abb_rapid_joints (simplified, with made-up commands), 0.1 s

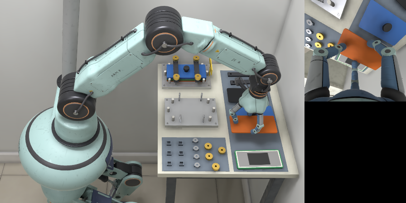R joints 0 29 83 0 61 1, 524 4 90, -7 0 -100, 100 -1 -7, 64, tips 0 -34 146, 38 20 150, -38 20 150. Torso joints 192. Base. Camera 194 -843 1209, 0 64 -77, 100 -1 -1
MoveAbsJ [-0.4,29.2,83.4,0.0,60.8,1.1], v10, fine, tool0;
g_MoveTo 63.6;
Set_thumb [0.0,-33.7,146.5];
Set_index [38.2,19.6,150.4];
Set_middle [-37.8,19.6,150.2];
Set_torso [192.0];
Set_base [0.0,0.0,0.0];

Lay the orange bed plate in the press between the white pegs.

MoveAbsJ [-2.2,23.6,90.2,-0.2,59.9,3.1], v300, fine, tool0;
g_MoveTo 49.0;
Set_thumb [0.0,-34.4,146.4];
Set_index [26.6,17.2,148.9];
Set_middle [-26.2,17.3,148.7];
Set_base [-0.2,0.0,0.0];
